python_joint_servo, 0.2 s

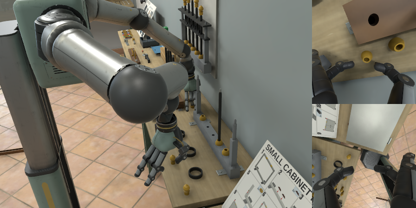R joints 81 69 -107 136 -74 -20 -48, 316 -296 999, 0 0 -100, -93 -37 0, 44, tips 0 -32 129, 23 96 135, 0 30 131, -23 102 129. L joints 70 33 -125 45 -35 20 4, 611 399 810, 11 -10 -99, 39 92 -5, 43, tips 0 32 129, 23 -103 129, 0 -29 130, -23 -103 129. Torso joints 908. Base. Camera 178 -1009 1618, 14 87 -48, 98 -20 -8
right.servo_j([1.414, 1.208, -1.873, 2.372, -1.284, -0.357, -0.832])
right.gripper.move(0.044)
right.move_thumb(0.000, -0.032, 0.129)
right.move_index(0.023, 0.096, 0.135)
right.move_middle(0.000, 0.030, 0.131)
right.move_ring(-0.023, 0.102, 0.129)
left.servo_j([1.219, 0.578, -2.190, 0.777, -0.604, 0.341, 0.077])
left.gripper.move(0.043)
left.move_thumb(0.000, 0.032, 0.129)
left.move_index(0.023, -0.103, 0.129)
left.move_middle(0.000, -0.029, 0.130)
left.move_ring(-0.023, -0.103, 0.129)
torso.move(0.908)
base.move(0.000, 0.000, 0.000)

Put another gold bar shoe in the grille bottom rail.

right.move_index(0.023, 0.100, 0.131)
right.move_ring(-0.023, 0.102, 0.130)
left.servo_j([1.208, 0.568, -2.191, 0.752, -0.599, 0.352, 0.074])
left.gripper.move(0.040)
left.move_thumb(0.000, 0.028, 0.129)
left.move_index(0.023, -0.102, 0.129)
left.move_middle(0.000, -0.027, 0.131)
